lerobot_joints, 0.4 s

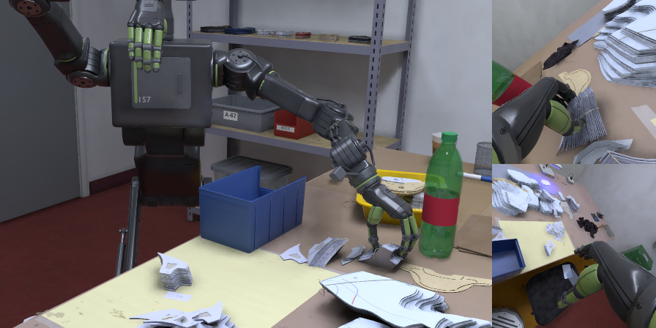R joints 130 15 -87 96 -86 93 -99, 425 18 400, 0 0 -100, 100 0 0, 96, tips 15 -12 123, 21 106 124, 4 106 125, -13 107 122, -28 104 102. L joints 52 54 -50 69 28 -68 72, 599 528 36, 13 4 -99, -57 -81 -11, 38, tips 17 -15 124, 21 -67 125, 4 -68 125, -13 -65 121, -28 -65 109. Torso joints 342. Camera 1736 142 558, -96 6 -28, 5 100 2
{"right_j1.pos": 130.3, "right_j2.pos": 15.3, "right_j3.pos": -87.4, "right_j4.pos": 95.9, "right_j5.pos": -86.5, "right_j6.pos": 93.2, "right_j7.pos": -99.2, "right_grip.pos": 100, "right_thumb_x.pos": 14.9, "right_thumb_y.pos": -12.0, "right_thumb_z.pos": 123.1, "right_index_x.pos": 21.1, "right_index_y.pos": 105.6, "right_index_z.pos": 124.2, "right_middle_x.pos": 3.9, "right_middle_y.pos": 106.3, "right_middle_z.pos": 125.3, "right_ring_x.pos": -12.6, "right_ring_y.pos": 106.7, "right_ring_z.pos": 121.6, "right_little_x.pos": -28.2, "right_little_y.pos": 104.3, "right_little_z.pos": 102.2, "left_j1.pos": 52.4, "left_j2.pos": 53.5, "left_j3.pos": -50.2, "left_j4.pos": 69.2, "left_j5.pos": 28.2, "left_j6.pos": -67.7, "left_j7.pos": 72.5, "left_grip.pos": 40, "left_thumb_x.pos": 16.6, "left_thumb_y.pos": -14.9, "left_thumb_z.pos": 124.2, "left_index_x.pos": 21.2, "left_index_y.pos": -67.2, "left_index_z.pos": 125.1, "left_middle_x.pos": 3.9, "left_middle_y.pos": -68.5, "left_middle_z.pos": 125.2, "left_ring_x.pos": -12.7, "left_ring_y.pos": -65.3, "left_ring_z.pos": 121.4, "left_little_x.pos": -27.8, "left_little_y.pos": -64.9, "left_little_z.pos": 109.1, "t1.pos": 341.8}

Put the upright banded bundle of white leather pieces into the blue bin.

{"right_j1.pos": 130.3, "right_j2.pos": 15.2, "right_j3.pos": -87.4, "right_j4.pos": 95.8, "right_j5.pos": -86.5, "right_j6.pos": 93.2, "right_j7.pos": -99.3, "right_grip.pos": 100, "right_thumb_x.pos": 14.9, "right_thumb_y.pos": -12.0, "right_thumb_z.pos": 123.1, "right_index_x.pos": 21.1, "right_index_y.pos": 105.6, "right_index_z.pos": 124.3, "right_middle_x.pos": 3.9, "right_middle_y.pos": 106.3, "right_middle_z.pos": 125.3, "right_ring_x.pos": -12.6, "right_ring_y.pos": 106.7, "right_ring_z.pos": 121.6, "right_little_x.pos": -28.2, "right_little_y.pos": 104.3, "right_little_z.pos": 102.2, "left_j1.pos": 52.4, "left_j2.pos": 53.5, "left_j3.pos": -50.2, "left_j4.pos": 69.0, "left_j5.pos": 28.1, "left_j6.pos": -67.6, "left_j7.pos": 72.3, "left_grip.pos": 21, "left_thumb_x.pos": 16.3, "left_thumb_y.pos": -34.4, "left_thumb_z.pos": 121.3, "left_index_x.pos": 20.2, "left_index_y.pos": -57.2, "left_index_z.pos": 123.1, "left_middle_x.pos": 4.1, "left_middle_y.pos": -61.5, "left_middle_z.pos": 123.2, "left_ring_x.pos": -12.4, "left_ring_y.pos": -63.1, "left_ring_z.pos": 120.9, "left_little_x.pos": -27.7, "left_little_y.pos": -64.4, "left_little_z.pos": 109.1, "t1.pos": 341.7}
